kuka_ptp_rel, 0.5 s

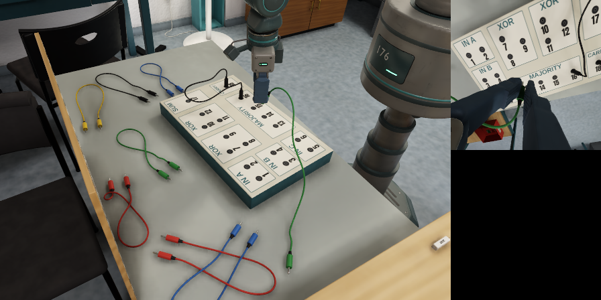R joints -3 50 97 1 37 -153, 591 35 916, -7 1 -100, -41 -91 2, 10. Torso joints 298. Base. Camera 942 641 1402, -28 -66 -70, -93 37 3

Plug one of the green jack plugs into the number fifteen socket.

PTP_REL {A1 12.96, A2 14.15, A3 -18.67, A4 7.24, A5 26.39, A6 -6.07}
GRIP(0.4)
